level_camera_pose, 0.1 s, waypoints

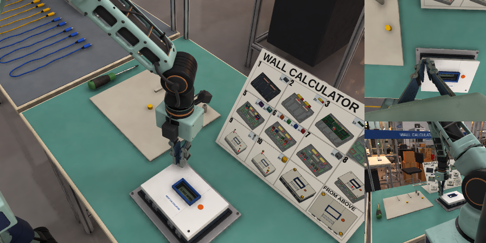R -7 717 543, 0 100 1, 85 0 -53, 8. Base. Camera 790, 0 73 68, 100 0 0
R498679386500600501585500447008 B500500500

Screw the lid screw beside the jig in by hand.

R498679386500600500515500401000
